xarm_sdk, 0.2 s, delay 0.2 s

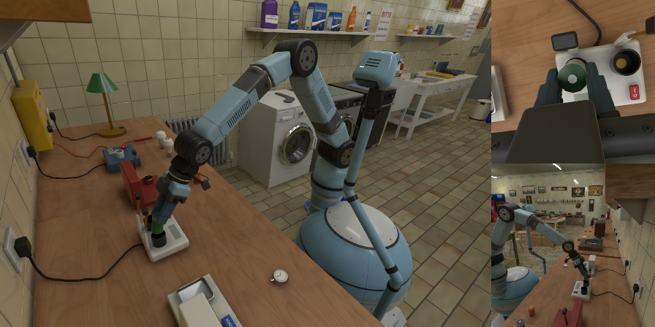R 159 814 138, 0 53 -85, 100 0 0, 32. Camera -426 943 634, 70 -51 -49, -57 -82 4
arm.set_servo_cartesian([158.9, 813.7, 138.1, 179.7, -31.8, 90.2])
arm.set_gripper_position(288)

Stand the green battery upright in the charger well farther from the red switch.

arm.set_servo_cartesian([160.0, 815.4, 130.1, 179.6, -32.0, 90.3])
arm.set_gripper_position(0)
